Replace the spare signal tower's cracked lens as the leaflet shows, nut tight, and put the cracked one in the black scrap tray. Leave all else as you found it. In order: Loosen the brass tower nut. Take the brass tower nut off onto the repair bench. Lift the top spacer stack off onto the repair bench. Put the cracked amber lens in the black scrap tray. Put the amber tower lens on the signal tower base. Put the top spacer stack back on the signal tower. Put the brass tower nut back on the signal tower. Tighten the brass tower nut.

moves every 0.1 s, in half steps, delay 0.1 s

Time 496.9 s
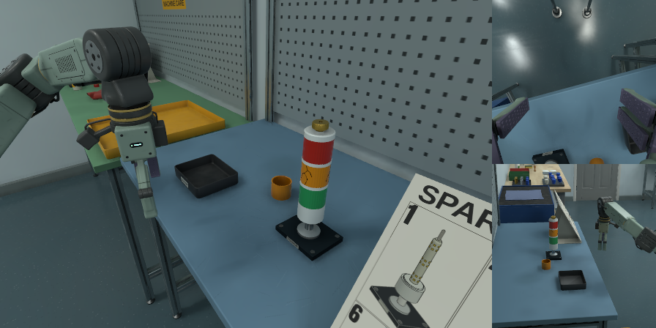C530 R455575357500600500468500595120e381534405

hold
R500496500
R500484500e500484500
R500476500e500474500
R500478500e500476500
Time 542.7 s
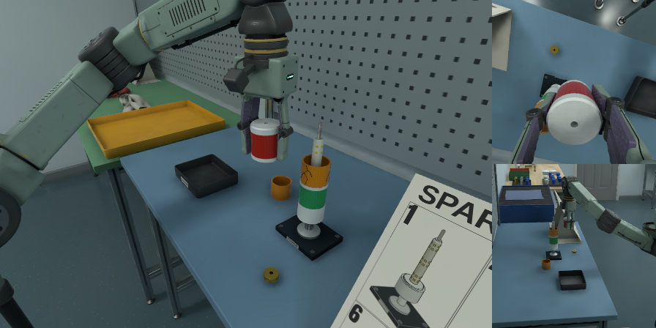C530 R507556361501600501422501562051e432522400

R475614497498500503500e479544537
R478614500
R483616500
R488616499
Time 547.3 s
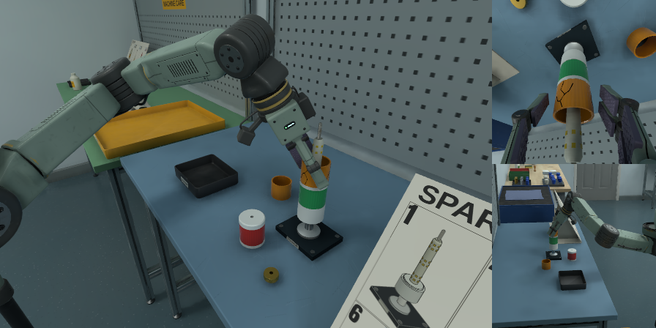C530 R530566363549587506489500599074e429537410

hold
hold
hold
hold
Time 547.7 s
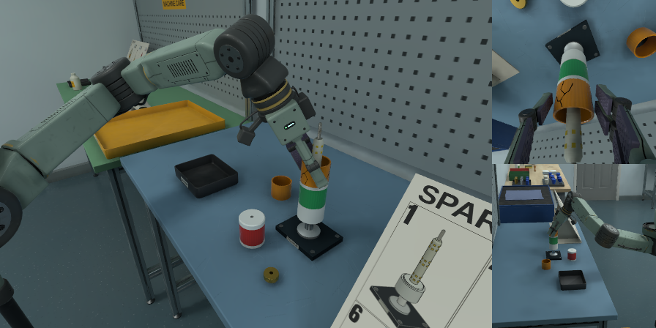C530 R530566363549587506489500599059e429537410

hold
R500500500500500500495
hold
hold
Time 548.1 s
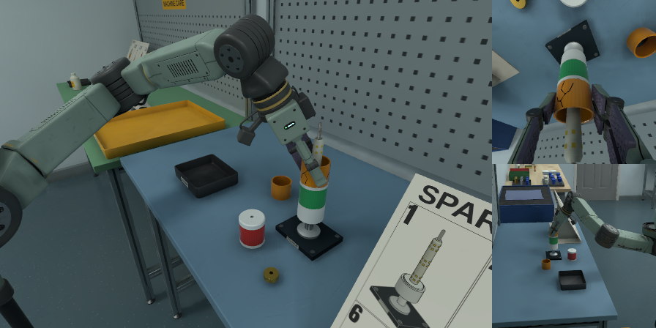C530 R530566363549587506489500599051e429537410

hold
hold
R500476500
R500450500
R501420498e510478485
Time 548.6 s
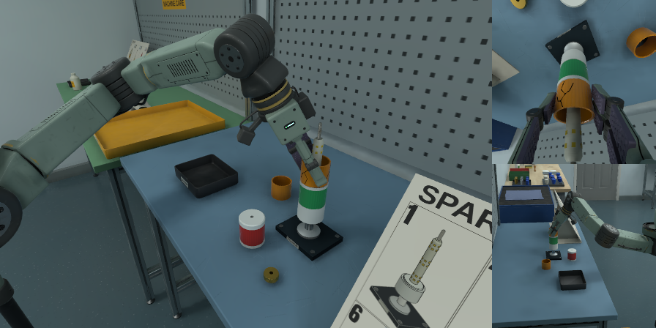C530 R530565363549587506489500599051e429536410

R501402498e521482480
R500392500e520470475
R496392502
R481404516
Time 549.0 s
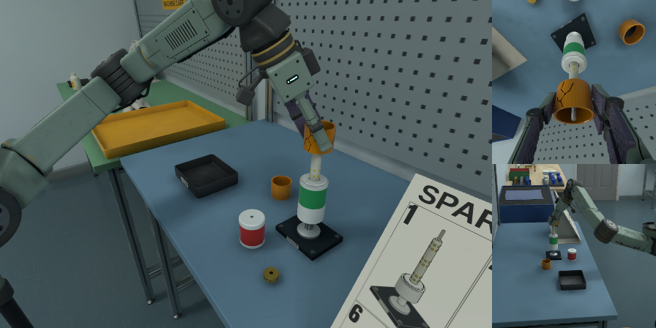C530 R530546363549587505489500599051e432531406

R462428534
R440464558
R427498569500498500500
R424526571500490500500
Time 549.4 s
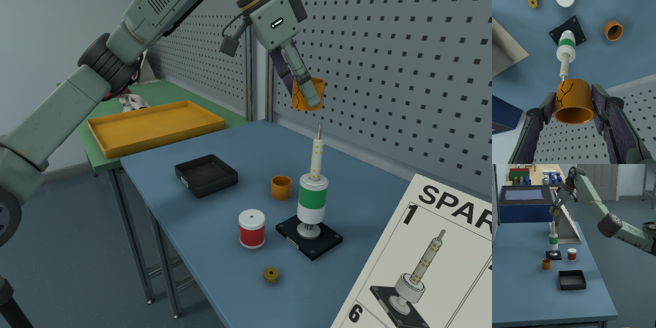C530 R523531370549587506489500599051e426525406

R426544568500480500500
R430562566500472500500
R434570563499468502500
R436574560499466502500e422526524
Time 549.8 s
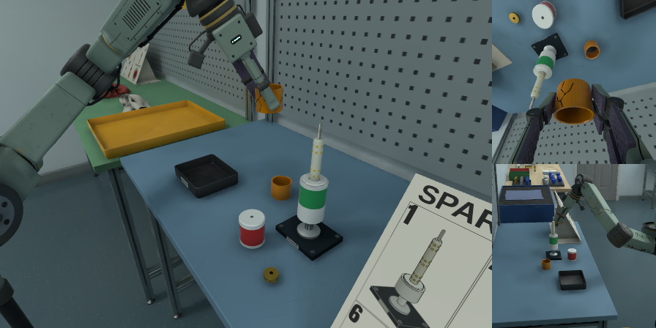C530 R508539384550586512477500597051e410532415

R437574559499466502500e421522518
R438576557500468503500
R437576559499468502500
R438574557499468502500
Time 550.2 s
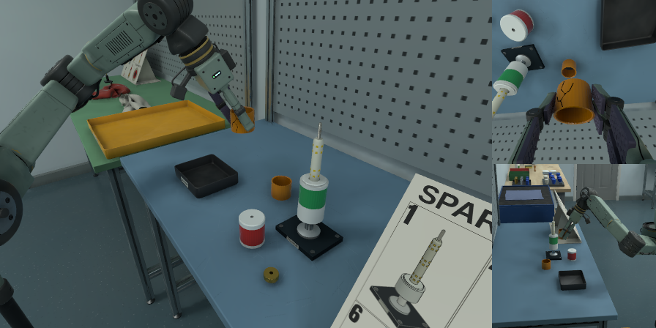C530 R493556397544586524452500588051e390539421

R436572557500466500500
R436574557502466501500
R437572556500468503500
R439570555499470502500
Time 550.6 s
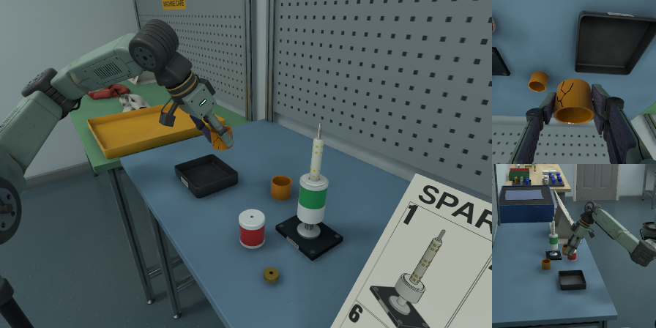C530 R480571409538586534433500574051e376546421

R443566553500470500500
R455550540500476500500
R469536527499484502500
R484518513499492502500
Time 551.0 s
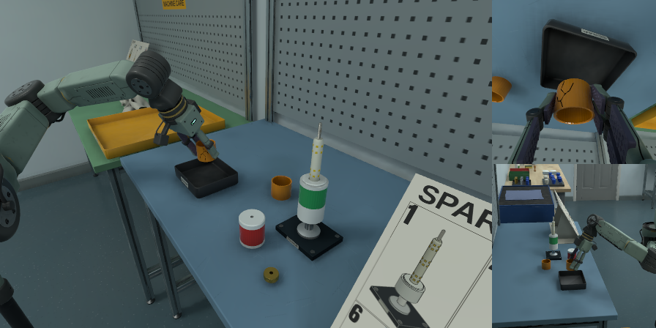C530 R470582418531586539421501562051e367551421

hold
R500500500
hold
R500502500
R500518500
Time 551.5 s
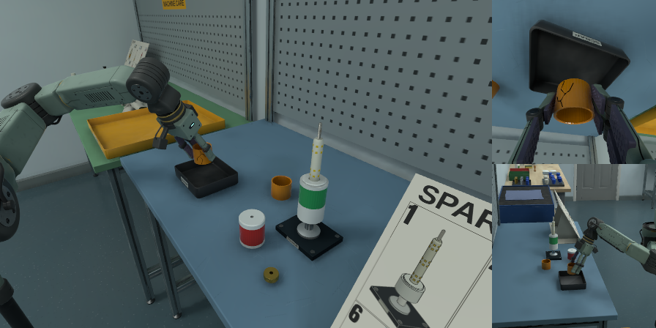C530 R468585420529587540419500559051e366552420

R500536500
R500554500
R500560500
R500554500e496530502
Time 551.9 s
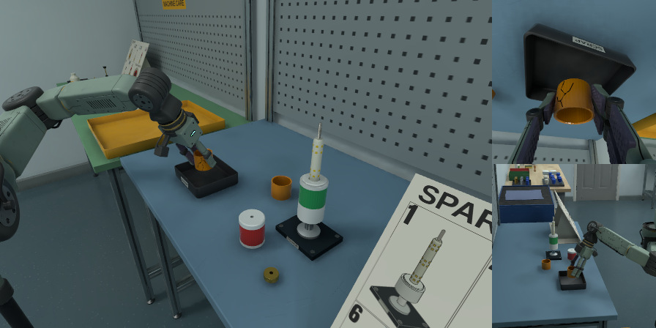C530 R468591420529587540419500559051e365555421

R501538498e498528503
R500522500e499516502
hold
hold
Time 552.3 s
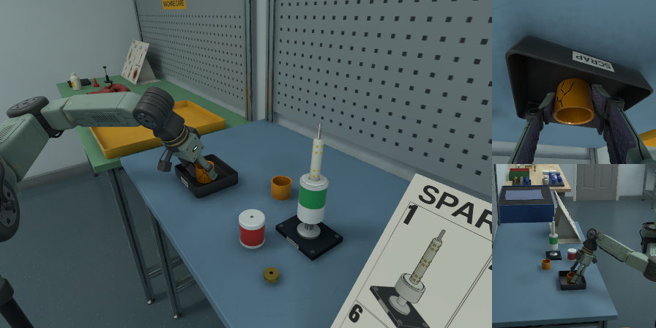C530 R468600420530587540419500559051e365560421

R500502500500500500500
R500502500500500500515
hold
hold
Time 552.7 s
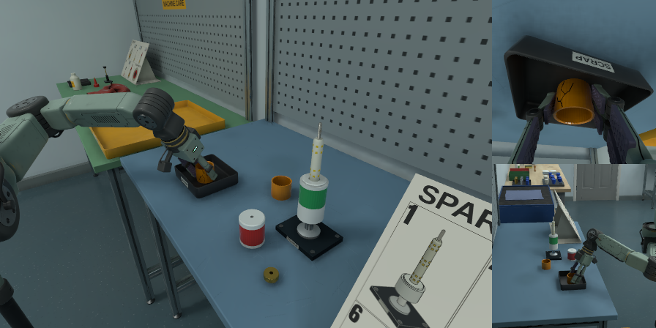C530 R468600420529587540419500559055e365560421

hold
hold
hold
R500476500
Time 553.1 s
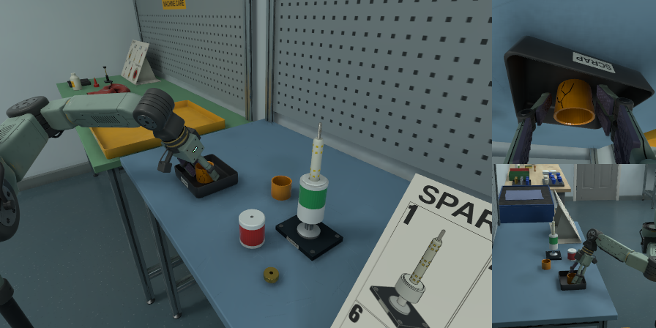C530 R468600420529587540419500559066e365560421

R501448498
R506418495
R521408488500502500510
R548418473500504500500
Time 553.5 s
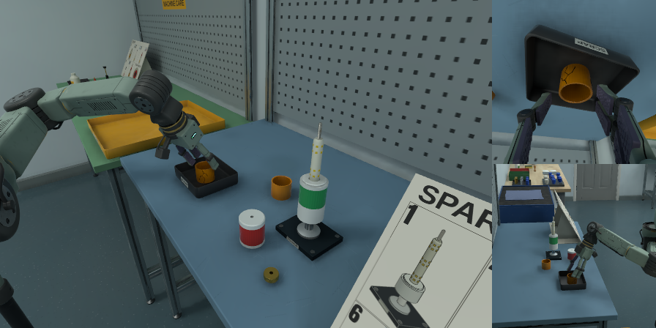C530 R469588419530587540419500559066e366555421

R576442458500508500514
R594472446500510500500e606470508
R600492441500512500500
R597510441500512500500
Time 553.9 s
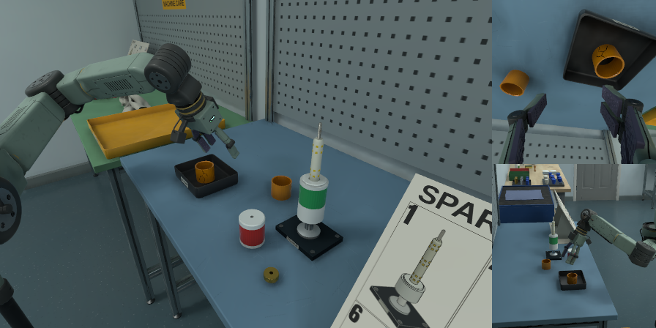C530 R485578410531587538423500564080e382545422

R596518443501512498500
R594524446501512498500
R587526449501510498500
R567522459501508498500
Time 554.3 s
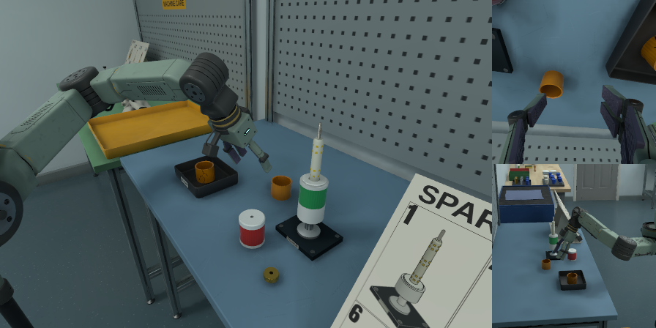C530 R504582399534587536428499570080e403543421

R547516472500506497500
R524508487
R509504497
R500500500500500500500
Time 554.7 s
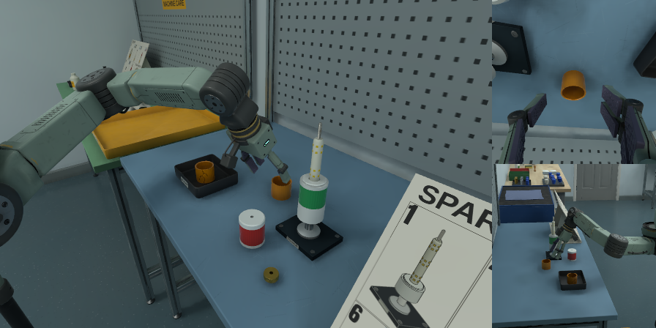C530 R513584394536587535430500572080e414543418

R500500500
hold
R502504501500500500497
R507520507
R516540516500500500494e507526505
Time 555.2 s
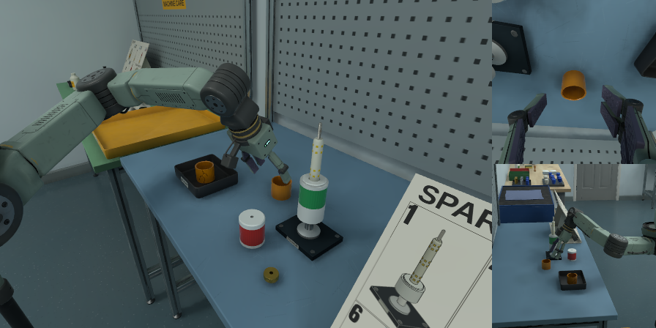C530 R513585394536587535430500572078e414543418

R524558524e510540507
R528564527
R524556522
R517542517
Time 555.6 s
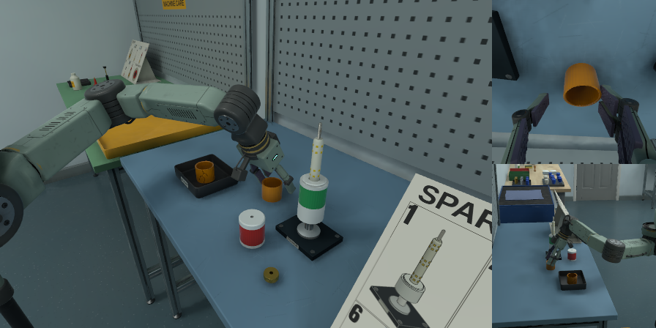C530 R518596398535587535430500572074e416550419

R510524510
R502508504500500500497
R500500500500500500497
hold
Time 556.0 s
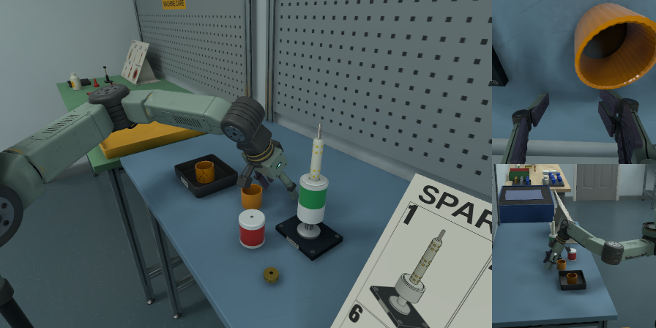C530 R520601400535587535430500572071e417553420

hold
hold
R493480493500500500504
R484460484500500500507
R476440476
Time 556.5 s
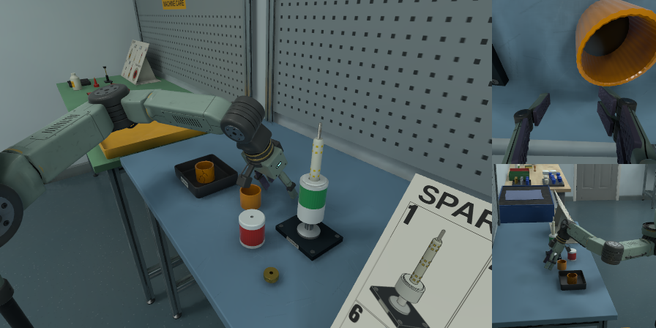C530 R519598399536587535430500572074e417550419

R471434472500500500503
R474442477
R483458483
R493480493
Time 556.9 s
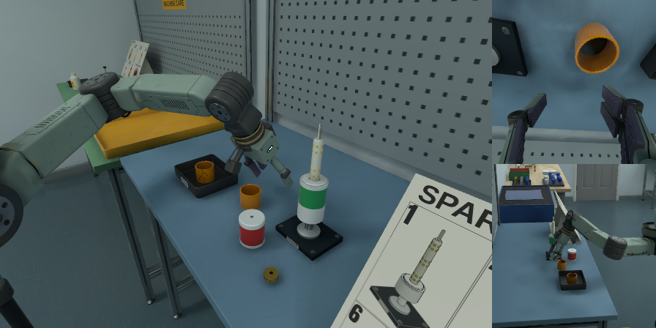C530 R513586394536587535430500572080e414544419

R498492496
hold
R500500500
R496502499
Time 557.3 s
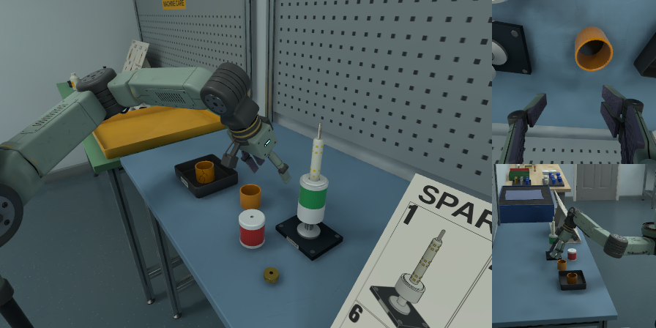C530 R513584394536587535430500572080e414543418

R480502491
R456504479
R434504469e460504511
R420508464
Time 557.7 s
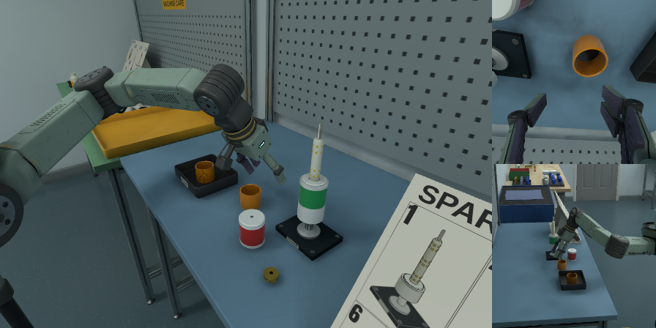C530 R509585392536587535430500572080e411543419

R430508468
R448506476
R475502487
hold
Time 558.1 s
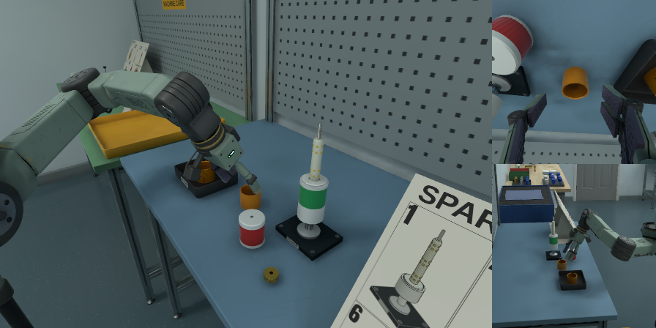C530 R495586385536586535430500572080e403543421

hold
hold
R507518507500500500497
R514536515500500500494
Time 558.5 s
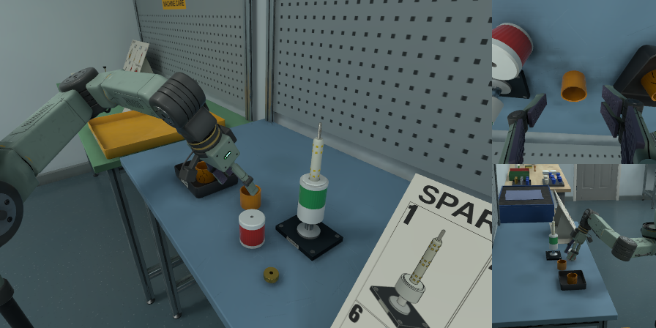C530 R494586385536587535430500572080e403544421

R521552522
R526558523
R522552520
R516540516
